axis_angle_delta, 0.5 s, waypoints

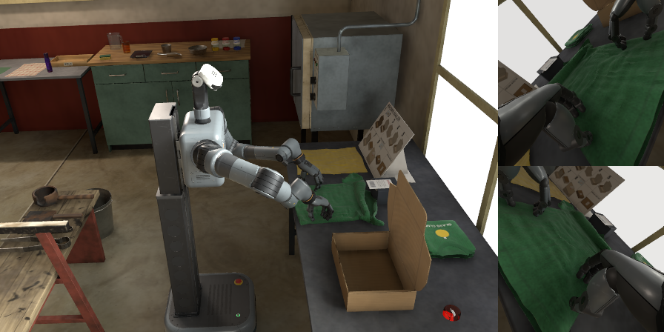R 528 -100 18, 2 3 -100, 91 41 3, 38, tips 17 21 123, 26 74 124, 6 75 124, -15 75 121. L 527 150 18, 3 -2 -100, -90 43 -4, 38, tips 16 -20 123, 26 -75 125, 6 -75 124, -15 -75 121. Base. Camera 246 -1768 1210, -1 88 -48, 100 -2 -4

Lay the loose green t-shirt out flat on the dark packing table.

right position: -2.5 0.0 -0.2; rotation: 0.32 0.77 -0.55 0.1; gripper: 4.2; thumb: 0.0 -0.4 0.1; index: 0.0 0.0 0.0; middle: 0.0 0.1 0.0; ring: 0.0 0.0 0.0
left position: -2.0 0.1 -0.2; rotation: 0.09 0.98 -0.20 0.1; gripper: 4.2; thumb: 0.1 0.3 0.1; index: 0.0 0.0 0.0; middle: 0.0 0.0 0.0; ring: 0.0 0.0 0.0
base: 0.0 0.0 0.0
